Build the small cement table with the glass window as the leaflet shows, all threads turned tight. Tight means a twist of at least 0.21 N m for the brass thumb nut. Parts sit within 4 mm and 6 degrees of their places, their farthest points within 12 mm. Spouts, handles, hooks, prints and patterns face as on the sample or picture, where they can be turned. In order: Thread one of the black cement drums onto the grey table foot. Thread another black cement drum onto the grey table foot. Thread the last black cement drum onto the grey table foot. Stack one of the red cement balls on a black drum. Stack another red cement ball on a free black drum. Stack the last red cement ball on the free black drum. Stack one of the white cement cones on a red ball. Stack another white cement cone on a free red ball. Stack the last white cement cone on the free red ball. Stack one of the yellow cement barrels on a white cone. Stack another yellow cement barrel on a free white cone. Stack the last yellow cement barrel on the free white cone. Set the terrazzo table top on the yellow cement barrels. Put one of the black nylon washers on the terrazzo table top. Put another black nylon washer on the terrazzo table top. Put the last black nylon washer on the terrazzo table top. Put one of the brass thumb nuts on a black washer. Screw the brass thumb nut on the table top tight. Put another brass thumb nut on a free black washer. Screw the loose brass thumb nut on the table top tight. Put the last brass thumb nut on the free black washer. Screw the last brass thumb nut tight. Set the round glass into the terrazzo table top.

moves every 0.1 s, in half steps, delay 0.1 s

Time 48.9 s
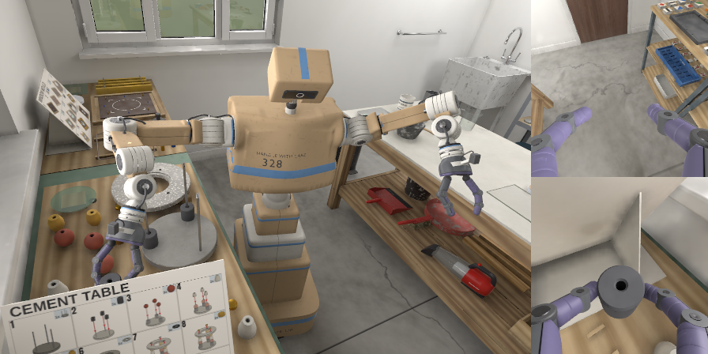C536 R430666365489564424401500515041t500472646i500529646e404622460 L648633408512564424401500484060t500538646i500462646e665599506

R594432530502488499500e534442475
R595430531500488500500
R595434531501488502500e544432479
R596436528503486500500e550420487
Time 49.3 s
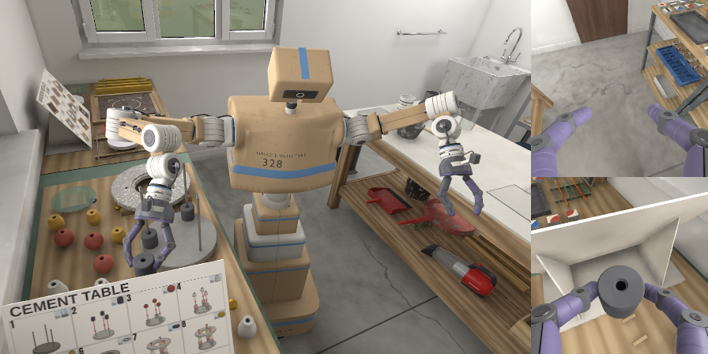C536 R450652371495564423400500506041t500472646i500529646e411610456 L648633408512564424401500484060t500538646i500462646e665599506

R597436527502486499500e553424491
R597438527500486500500e557430493
R599444526500486500500e562434496
R603448521500486500500e567440493
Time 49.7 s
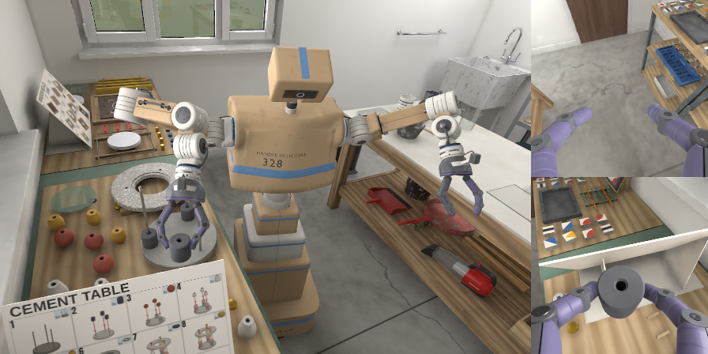C536 R470640376502564423400500496041t500472646i500529646e423594456 L648633408512564424401500484060t500538646i500462646e665599506

R606452518500486500500e569452489
R605458514500486500500e571460485
R604464510500488497500e574468485
R601472505500490497500e575474484
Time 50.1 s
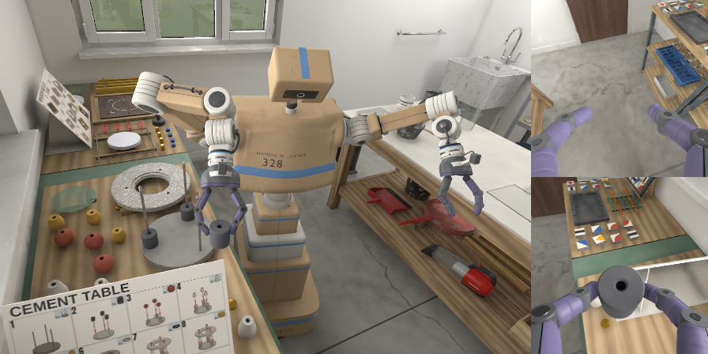C536 R493632378510564424401500487041t500472646i500529646e438585453 L648633408512564424401500484060t500538646i500462646e665599506

R590478503500492500500
R568484501500494500500
R540490500499496498500
R516494501
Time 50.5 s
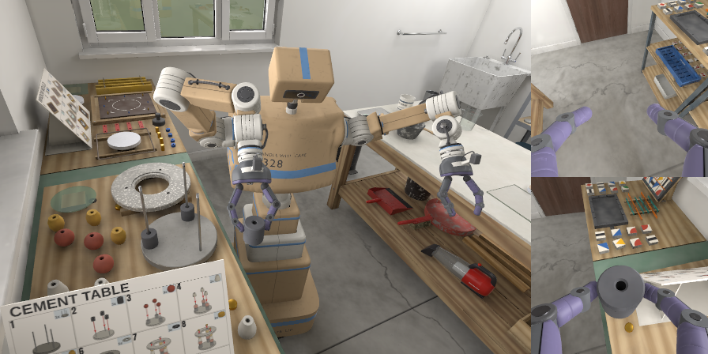C536 R509629378513565425401500483041t500472646i500529646e450582451 L648633408512564424401500484060t500538646i500462646e665599506

hold
hold
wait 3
R495498504
R492498503
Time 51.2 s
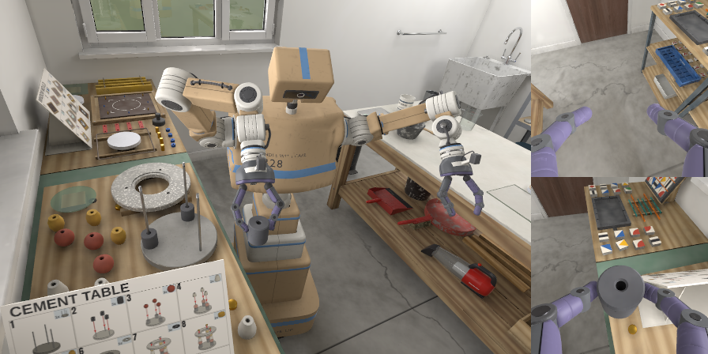C536 R509629378514564425402500483041t500472646i500529646e450582451 L648633408512564424401500484060t500538646i500462646e665599506

R494498502
hold
hold
hold
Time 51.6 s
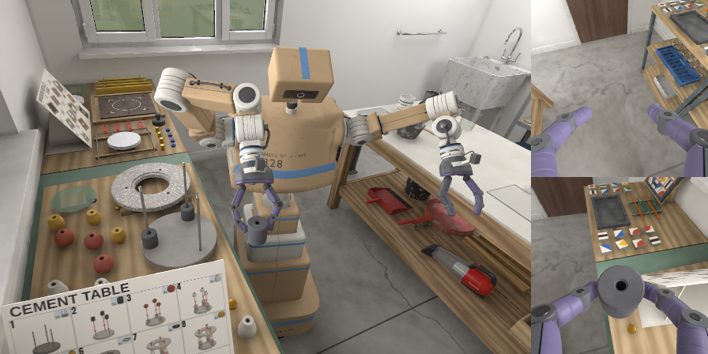C536 R509629378514564425402500483041t500472646i500529646e450582451 L648633408512564424401500484060t500538646i500462646e665599506

B498500497
B488498487
B473496471
B458495456
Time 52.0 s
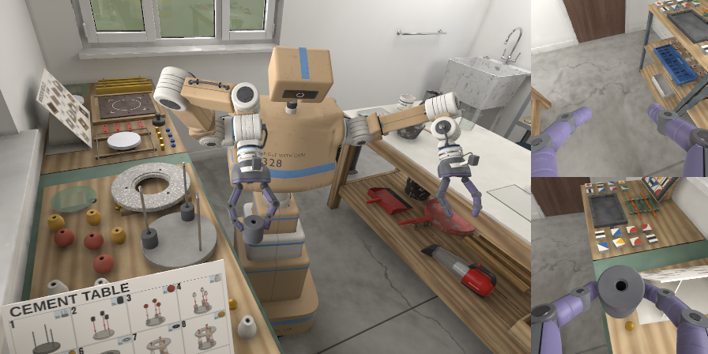C536 R502630383510565424401500487041t500472646i500529646e445582460 L643634408509565424401500488060t500538646i500462646e663599506

B448495445
B445495442
B445494442
B454495451
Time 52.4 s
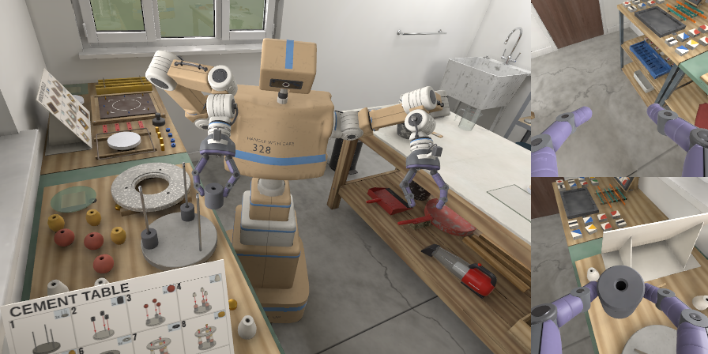C536 R474629414498564423400500503041t500472646i500529646e432582497 L617633415496564423400500505060t500538646i500462646e654599507

B468496465
B483498481
hold
hold
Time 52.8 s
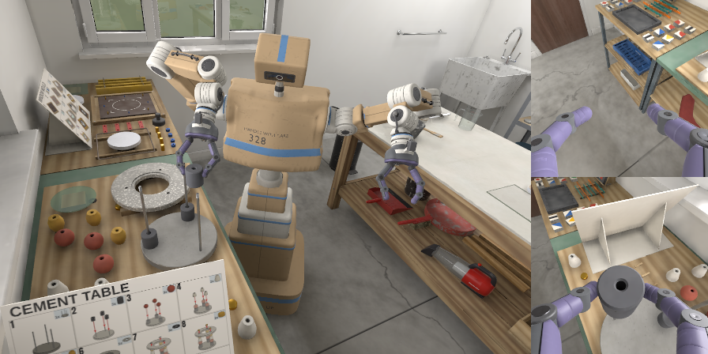C536 R465629426493564424400500510041t500472646i500529646e428582512 L607633417491564424401500511060t500538646i500462646e650599507

hold
hold
hold
hold
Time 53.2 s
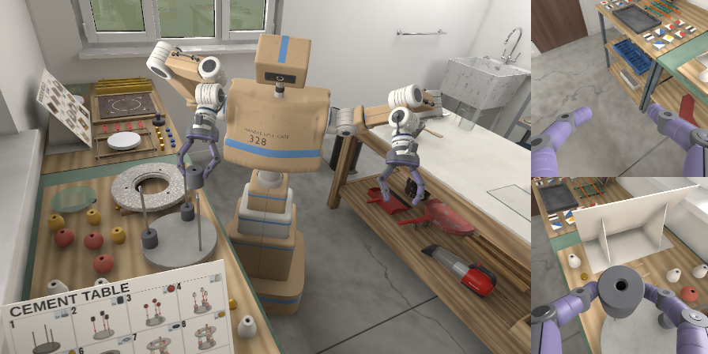C536 R465629426493564424400500510041t500472646i500529646e428582512 L608633417491564424401500511060t500538646i500462646e650599507

hold
hold
hold
hold
R490494497
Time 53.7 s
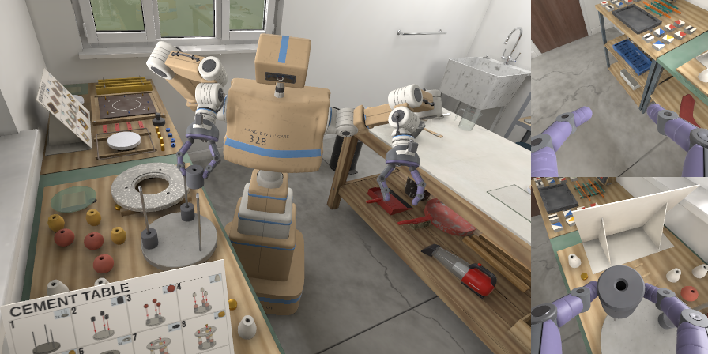C536 R465629426493564424400500510041t500472646i500529646e428582512 L608633417491564424401500511060t500538646i500462646e650599507

R479492488
R462488476
R453484470
R458486474500498500500
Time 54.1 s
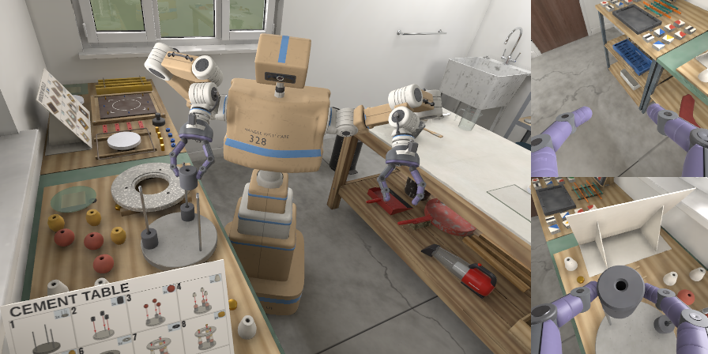C536 R459627421493564424400500510041t500472646i500529646e425583511 L608633417491564424401500511060t500538646i500462646e650599507

R471490484
R485492494
R494494499
hold
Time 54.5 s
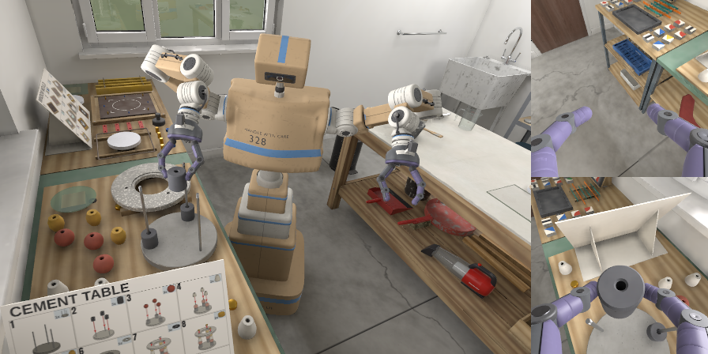C536 R455626418493565424400500509041t500472646i500529646e424584511 L608633417491564424401500511060t500538646i500462646e650599507

hold
hold
hold
R501496504
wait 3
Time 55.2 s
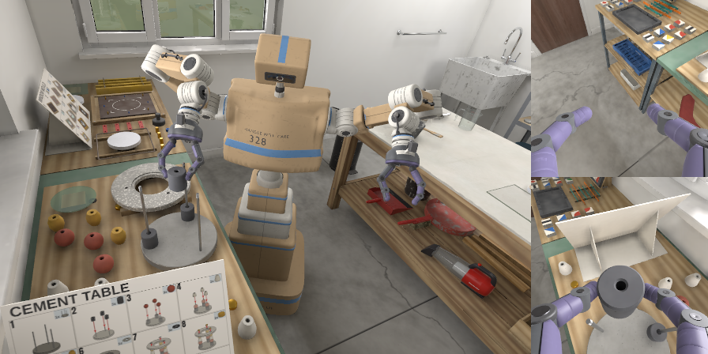C536 R455626418493564424400500509041t500472646i500529646e424584511 L608633417491564424401500511060t500538646i500462646e650599507

R510498507
R525500514
R543502521
R553506525
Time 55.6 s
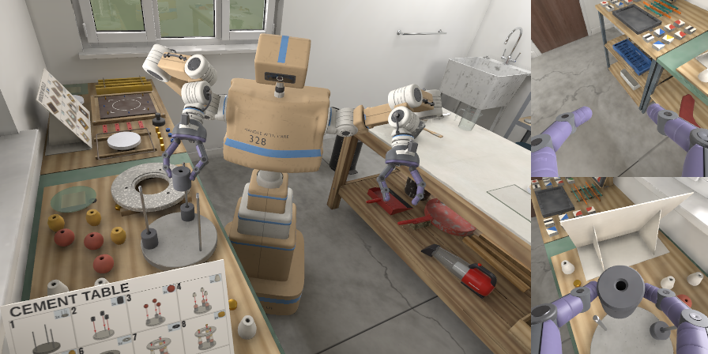C536 R460627420493564424400500509041t500472646i500529646e426583511 L607633417491564424401500511060t500538646i500462646e650599507

R544516522
R526526515
R510530507
R501526504
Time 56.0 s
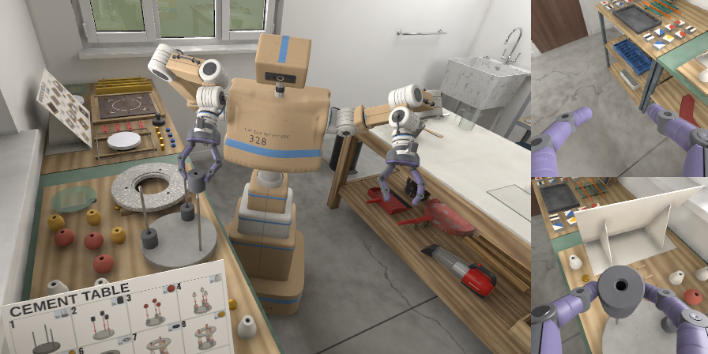C536 R467633423493564424400500509041t500472646i500529646e430583509 L608633417491564424401500511060t500538646i500462646e650599507

R498524504
R498520504
R498520501
R498526501
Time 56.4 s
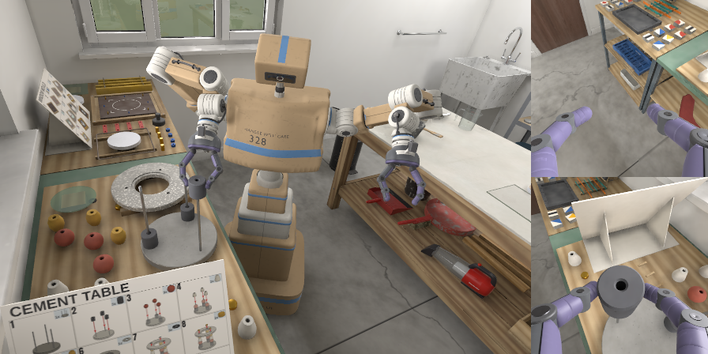C536 R467637423493564424400500509041t500472646i500529646e429585507 L608633417491564424401500511060t500538646i500462646e650599507

R498542504
R498556504e498520481
R497568502e499524476
R500572503
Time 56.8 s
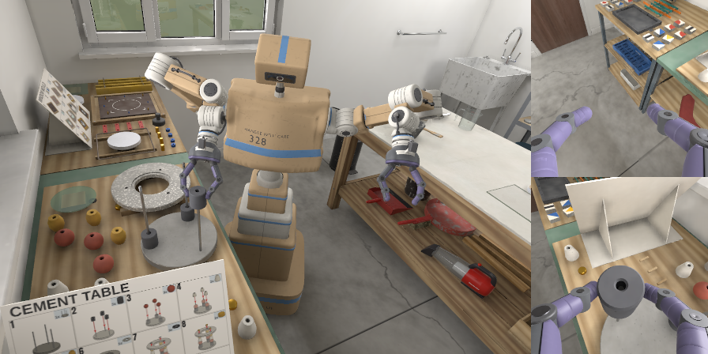C536 R467649423493564424400500509041t500472646i500529646e428589503 L608633417491564424401500511060t500538646i500462646e650599507

R498574504
R498574504
R500574503
R500572503
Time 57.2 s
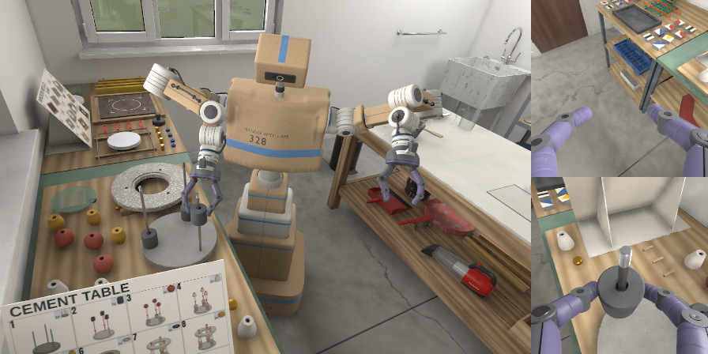C536 R467666423493564424400500509041t500472646i500529646e428597497 L608633417491564424401500511060t500538646i500462646e650599507

R498572504
R498576504
R498574501e508544474
R498572501
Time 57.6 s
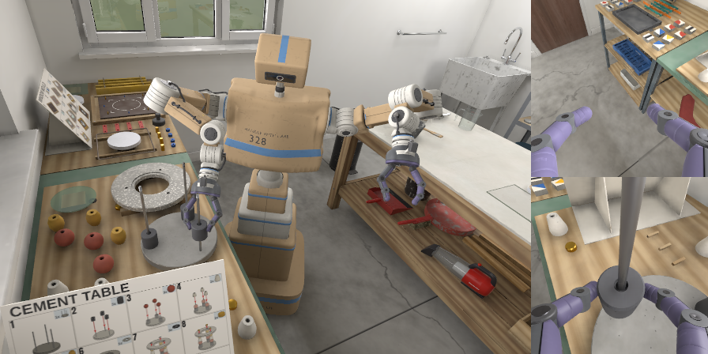C536 R467682423493565424400500509041t500472646i500529646e429606491 L608633417491564424401500511060t500538646i500462646e650599507

R500560503
R498550504
R498534504
R500520503
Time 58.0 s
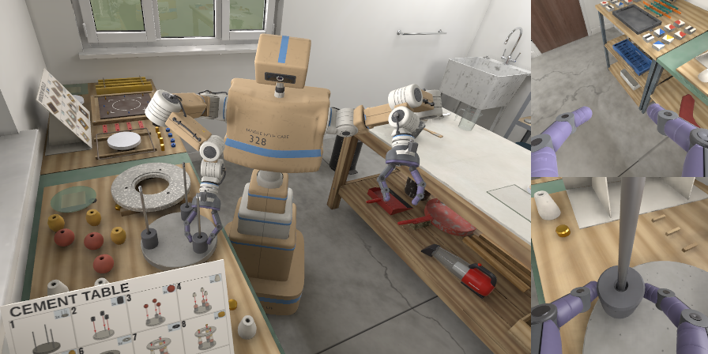C536 R467694423493565424400500509041t500472646i500529646e430613488 L608633417491564424401500511060t500538646i500462646e650599507

R500508503
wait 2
Rt500516495i500474492
Rt500506499i500491498
Rt500499500i500501500
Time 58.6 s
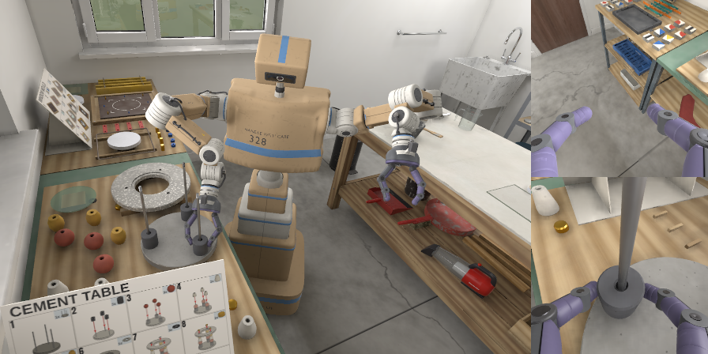C536 R467695423493564424400500509043t500471646i500531646e430614487 L608633417491564424401500511060t500538646i500462646e650599507

Rt500497500i500503500
Rt500495500i500505500
Rt500491500i500508500
Ri500506500
hold
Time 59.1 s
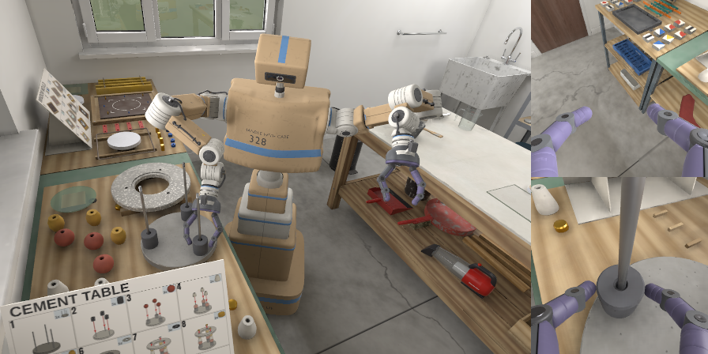C536 R467695423493565424400500509058t500463646i500537646e430615487 L608633417491564424401500511060t500538646i500462646e650599507

Rt500499500i500501500
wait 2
R499484506t500494500i500506500
R500468513
R500442520
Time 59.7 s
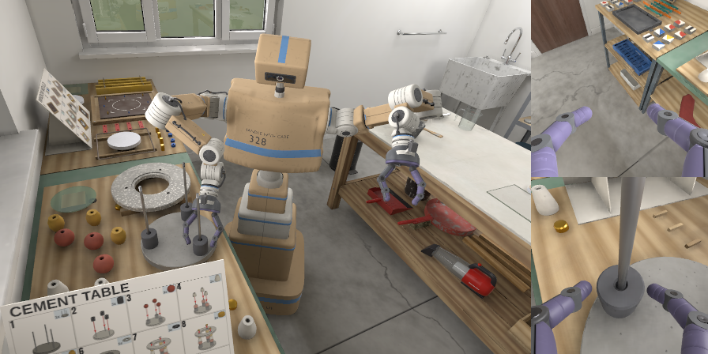C536 R467693423493564424400500509065t500459646i500540646e430612488 L608633417491564424401500511060t500538646i500462646e650599507

R500416527
R495398531503502500500t500499500e494426539
R491390532i500501500e490422550
R483388528503502500500
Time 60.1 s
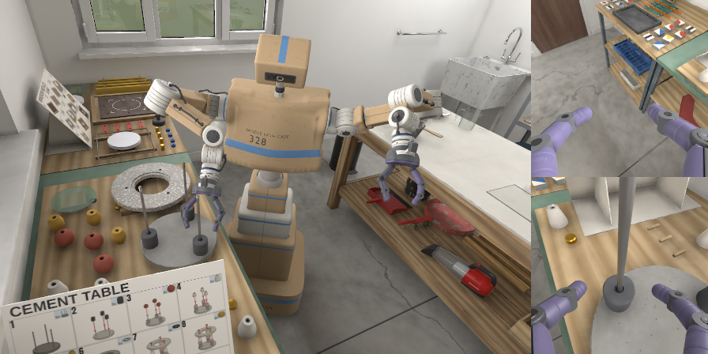C536 R467676429493565424400500509072t500455646i500544646e428598496 L608633417491564424401500511060t500538646i500462646e650599507

R472388523504502499500
R459392518506502501500
R447396512506504501500
R432408503504504499500
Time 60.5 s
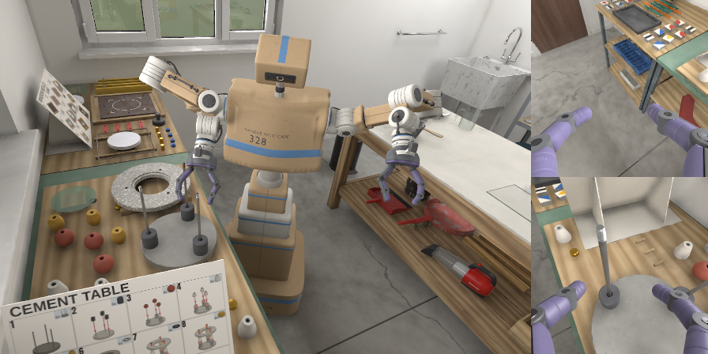C536 R460653433492567426401500510072t500455646i500544646e420589510 L608633417491564424401500511060t500538646i500462646e650599507

R419418495504502499500
R404432489504502499500
R398446484e460510537
R394466479e463516527
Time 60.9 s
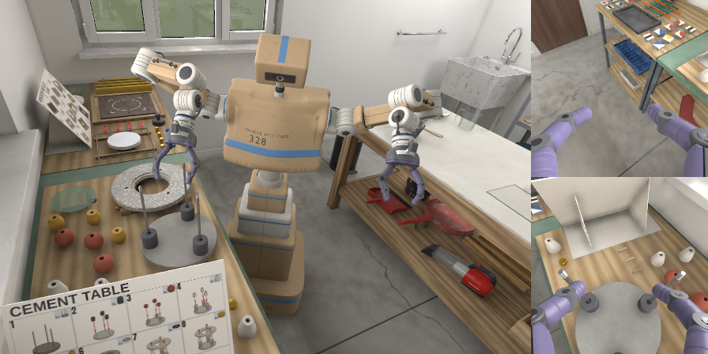C536 R443637431492570429401500512072t500455646i500544646e410590519 L607633417491564424401500511060t500538646i500462646e650599507

R391480474500500500500e464526519
R389500471500498500500e464534512
R391518471498496501500
R397538472497494502500
